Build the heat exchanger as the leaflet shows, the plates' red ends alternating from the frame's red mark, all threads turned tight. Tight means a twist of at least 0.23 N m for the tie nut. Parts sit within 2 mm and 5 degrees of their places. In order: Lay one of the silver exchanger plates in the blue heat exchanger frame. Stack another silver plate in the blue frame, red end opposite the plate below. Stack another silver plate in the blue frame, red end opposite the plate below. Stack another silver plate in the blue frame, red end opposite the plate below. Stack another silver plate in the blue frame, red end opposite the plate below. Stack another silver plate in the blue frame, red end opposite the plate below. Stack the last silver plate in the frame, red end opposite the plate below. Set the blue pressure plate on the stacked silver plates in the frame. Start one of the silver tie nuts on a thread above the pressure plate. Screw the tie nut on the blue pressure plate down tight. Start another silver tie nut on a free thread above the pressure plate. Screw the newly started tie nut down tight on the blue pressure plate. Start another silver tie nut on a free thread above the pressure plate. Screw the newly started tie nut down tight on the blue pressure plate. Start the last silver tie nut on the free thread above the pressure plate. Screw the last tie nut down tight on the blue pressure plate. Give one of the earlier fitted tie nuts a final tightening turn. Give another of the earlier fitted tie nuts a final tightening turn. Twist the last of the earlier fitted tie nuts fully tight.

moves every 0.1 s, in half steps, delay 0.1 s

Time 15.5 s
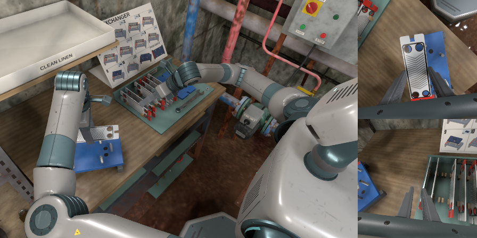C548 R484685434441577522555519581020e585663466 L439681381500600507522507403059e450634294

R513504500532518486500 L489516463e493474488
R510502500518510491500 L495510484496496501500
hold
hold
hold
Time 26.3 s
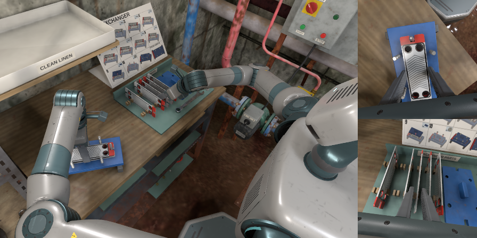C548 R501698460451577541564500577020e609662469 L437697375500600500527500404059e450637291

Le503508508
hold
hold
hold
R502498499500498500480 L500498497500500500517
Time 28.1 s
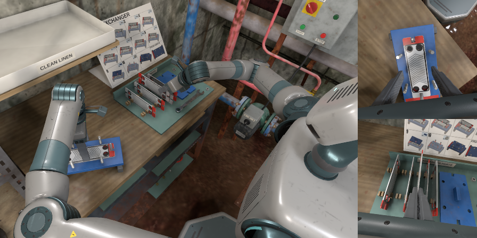C548 R500685459450577539563502578002e606656471 L437688376500600501526501404076e449633292

R456464453467482515500e500502500 L526454553521516501500
R443484438456476521500 L537466578531520501500
R435496429448472524500 L544472594537524502500
R431500422445470527500 L548476602541528501500
R431500419443470528500 L550476605541528501500
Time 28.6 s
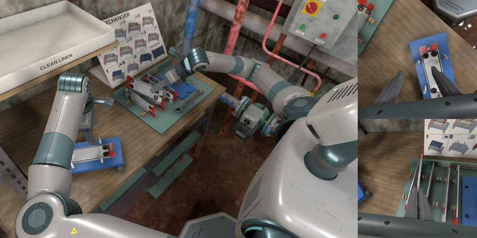C548 R487681446434575500544539581002e608658471 L445680394501597524510524403076e450633295

R431498419442470529500 L551476607542528503500
R432496424442470529500 L553474606542528503500
R435494429445472530500 L552476601541528501500
R441494432448474527500 L547476595538526501500
R452492446457480523500 L538480576533522500500
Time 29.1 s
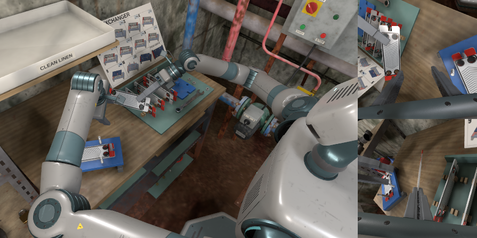C548 R475681432426556462520572567002e605669466 L455676414507588548492548413076e453639300

R467494460469484516500 L528484554524516502500
R481494475483492511500 L517488529516508501500
R492496486 L510492513
hold
R500498497
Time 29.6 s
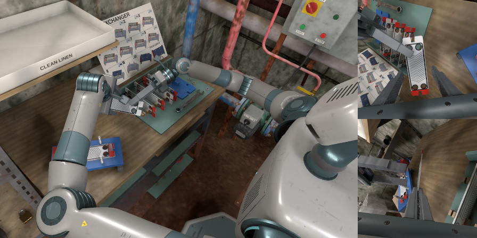C548 R470681427425544450510582557002e603674463 L458674422510582557487557419076e454642302

hold
hold
L501502502500502500497
L504508505501502502497
L504518512
L503526518
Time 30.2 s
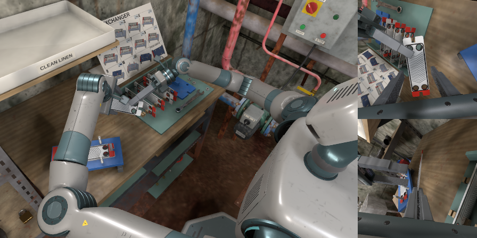C548 R470681427425544450510582557002e602674463 L459676423510582557486558420073e454643302

L503530520
L505530519501502502500
L505524516
L503518510
L501508504500500500500
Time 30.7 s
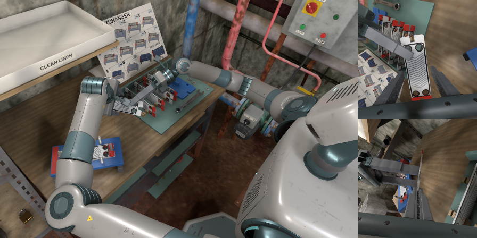C548 R470681427425544450510582557002e602674463 L459682427510582557485558420073e456646306

L502502499500500500482
L502498499
hold
hold
R500498497500500500518 L502498499500500500494
hold
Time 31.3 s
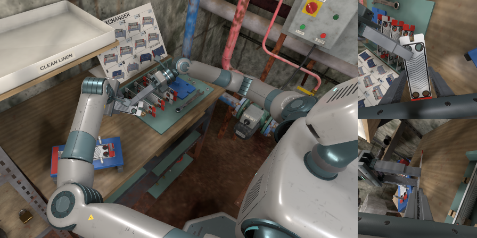C548 R470681427425544450510582557004e602674463 L459682428510582557485558420059e456646306

hold
hold
R503496498 L501498494
R512492503 L498500494
R523486510 L492500489
R537480522503502498500 L485498477496496501500
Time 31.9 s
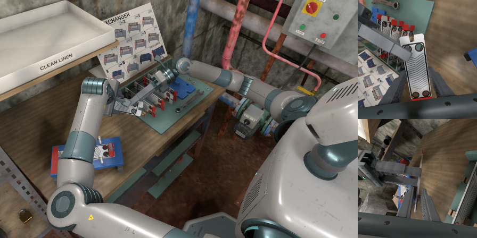C548 R472680428425544450510582557020e604674463 L459683427510582557485558420059e456646306

R547478529511504494500 L474492459490492500500
R547486529524512489500 L466480435479484499500
R541498524535518483500 L460470412470478497500
R533512517546524478500 L456468393463474498500e483450481
R528520517552528476500 L453476380458472497500e484450479
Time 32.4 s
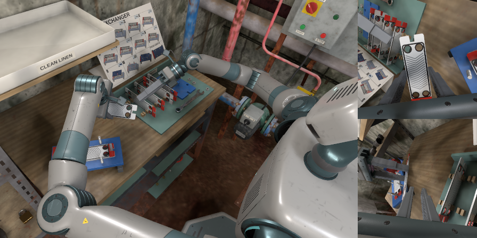C548 R480679433426558466522569568020e611665468 L452679414505589545495545411059e453639301

R525522516556530475500 L451490374456470498500
R525520519556532475500 L451502369455468497500
R526518521558532474500 L451510366455468497500
R527516519558532474500e409504489 L453514370456470498500
R528514517556530475500 L458516386462474499500
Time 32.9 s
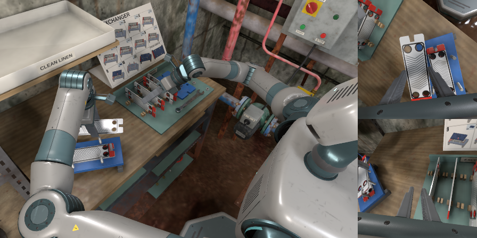C548 R486684437436576509549532581020e599662469 L441680388500599516516515403059e450631294

R527510515553528477500 L470520407469478499500
R523506513544524482500 L480518437479486499500
R518504507532518486500 L491516464487492500500
R512502503518510491500 L496510485
hold
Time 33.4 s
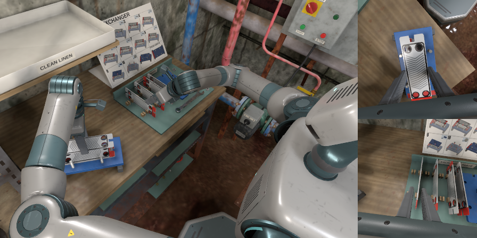C548 R490686440449576540563502577020e584663465 L437684375500600500526500404059e449630292

R503498500503502498500
hold
R500498497
L500498497
R500502497 L500500497
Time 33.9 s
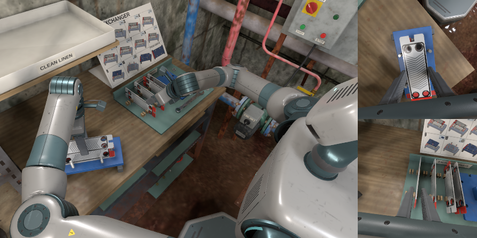C548 R490686440450576541564500577020e583663465 L437684375500600500526500404059e449631292

R497508500 L500502497
R494522502 L500508497
R490534507 L500514497
R489544508 L500522497
R487546510 L502526499
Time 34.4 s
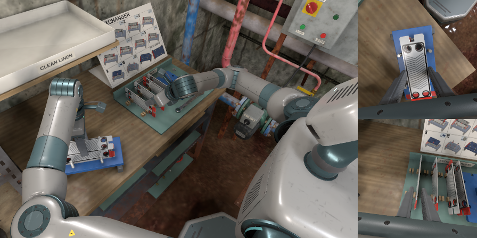C548 R488691441450576541564500577020e584665465 L437686375500600500526500404059e449632292

R489542508 L503530498
R492532506 L503532498
R495520504 L502534496
L500532497
L500528497
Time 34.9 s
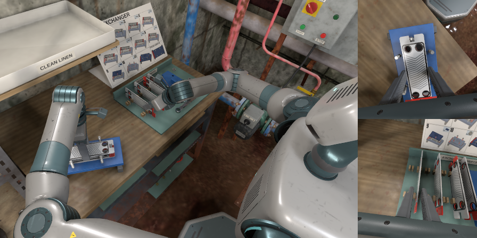C548 R487698443450576541564500577020e586667464 L437693375500600500526500403059e450636291

L500522497500500500500
R500498497 L502514499
hold
hold
hold
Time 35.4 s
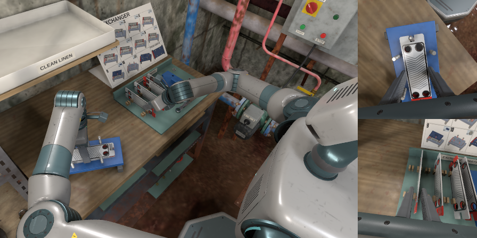C548 R487698443450576541564500577020e586667464 L437697375500600500526500403059e450637291

R500498497500500500480 L500498497500500500517
hold
L500496497
hold
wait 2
R502496499 L503496498
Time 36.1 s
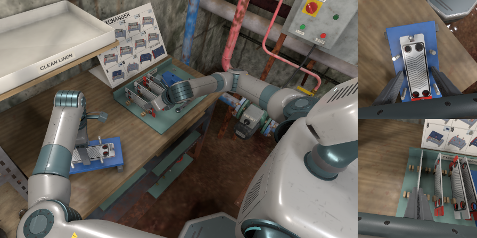C548 R486698443450576541564500577002e586667464 L437697375500600500526500403076e450637291

R502486499 L503490498
R502472499 L503480498
R500448497 L500464497
R500428497 L502452499
R498418494496498501500 L504444505503502500500
R494422492491494504500 L508442514507504500500
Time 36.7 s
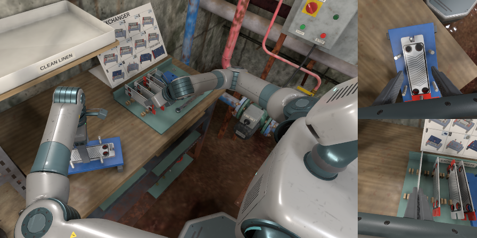C548 R486690443450576541564500577002e583663465 L437691375500600500526500403076e449634292

R485442484477488510500 L517448535516510501500
R477464477467480515500 L529458558523516500500
R469484469456476521500e560518509 L539468581531522501500
R466494465449472526500 L546472596537526502500
R465500461443470528500 L548476602540526502500
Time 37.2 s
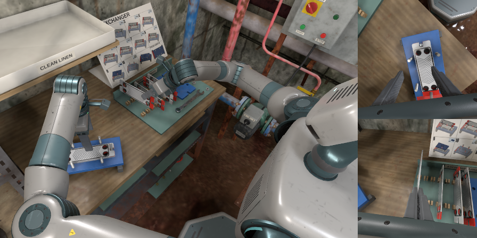C548 R482681439440578518554522581002e590661467 L442682386500599514516514402076e450632294

R465498461443470528500 L550476602541528501500
R464498460442470529500 L552476604541528501500
R465496461442470529500 L552476604541528501500
R466494465445472530500 L549476601541526501500
R470492470448474527500 L546476593538524501500
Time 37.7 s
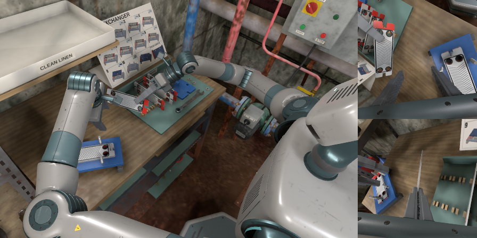C548 R475682431428564473528563573002e602668466 L452677408505591541497541409076e452638299

R476492475459480522500 L539478574531520501500e515536523
R484494482469486516500 L528484554524514502500
R490494487483492511500 L517490529516508501500
L510494513
hold
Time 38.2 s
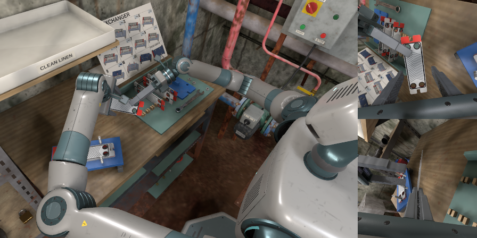C548 R471681427425545450511581557002e602674463 L458674422510582556486557419076e454643302

R500498497
hold
hold
L500502500500500500497
L501508504500500500497
L504518512
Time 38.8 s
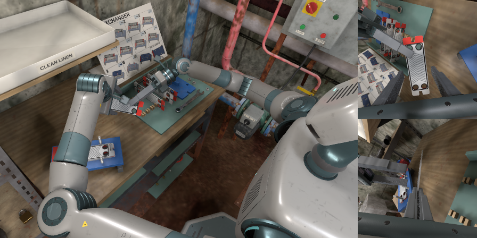C548 R470681427425544450510582557002e602675463 L458675422510582557486558419073e454643302

L505524516
L506530521500502500500
L506528521
L505524516
L503516510501500502500
